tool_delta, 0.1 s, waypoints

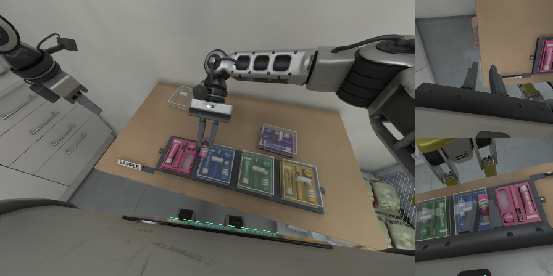R -6 343 208, -17 72 -67, -97 0 25, 20. L -337 290 299, 9 98 15, 85 0 -53, 24. Base. Head 7 56. Camera 427, 0 83 55, 100 0 0

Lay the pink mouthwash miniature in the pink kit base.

R496551544500520501498 L500501500499499500500 B500500500 E499497
